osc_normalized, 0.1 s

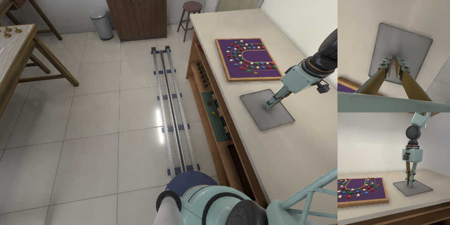R 624 -38 30, 0 0 -100, -80 60 0, 12. Base. Camera 36 242 625, 41 23 -88, 50 -87 0

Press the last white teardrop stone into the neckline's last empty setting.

[0.000, 0.000, 0.000, 0.000, 0.000, 0.000, 1.00, 0.000, 0.000, 0.000]
